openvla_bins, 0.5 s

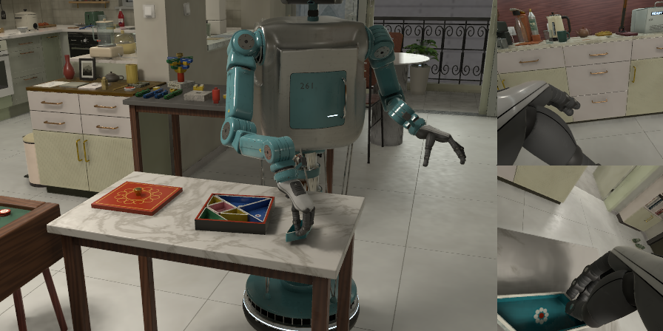R 138 173 1456, -4 91 41, 49 37 -79, 0, tips 15 38 124, 24 53 125, 6 52 125. L 637 -14 1772, 6 94 -33, -99 11 12, 96, tips 15 12 123, 21 -106 124, 4 -106 125. Base. Camera 668, -1 -95 -32

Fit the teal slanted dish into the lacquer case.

117 91 120 128 147 134 0 128 128 128 128 128 128 128 128 128 128 128 128 128 128 128 255 128 128 128 128 128 128 128 128 128 128 128 128
